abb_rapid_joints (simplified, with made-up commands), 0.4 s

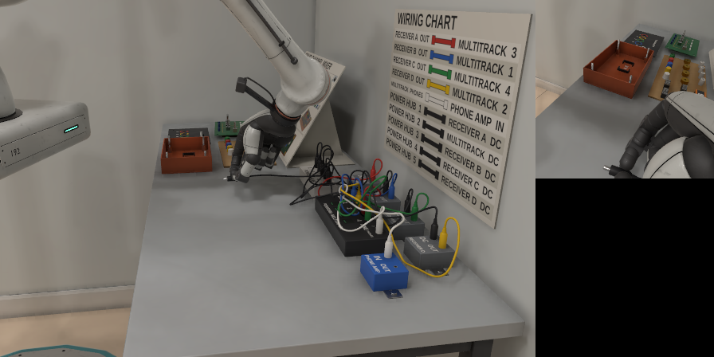R joints -21 56 84 12 81 -129, 466 277 42, -35 -23 -91, -41 91 -7, 0, tips 25 53 155, 26 79 157, 9 63 90, -14 61 81, -31 59 73. Torso joints 589. Base. Camera 754 -726 422, -20 92 -34, 98 21 0
MoveAbsJ [-21.2,56.5,83.9,11.7,81.2,-128.6], v10, fine, tool0;
g_MoveTo 0.0;
Set_thumb [24.6,52.8,154.8];
Set_index [26.2,78.7,157.0];
Set_middle [9.2,63.3,90.4];
Set_ring [-14.2,60.6,80.7];
Set_little [-31.1,59.1,73.4];
Set_torso [589.5];
Set_base [0.0,0.0,0.0];

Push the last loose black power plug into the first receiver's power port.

MoveAbsJ [-31.8,44.5,87.7,-4.3,65.2,-95.0], v200, fine, tool0;
Set_thumb [25.6,62.4,150.3];
Set_index [27.2,70.7,153.0];
Set_middle [9.2,64.3,89.7];
Set_ring [-14.3,61.0,80.1];
Set_little [-30.4,58.9,73.1];
Set_base [0.0,0.1,0.0];
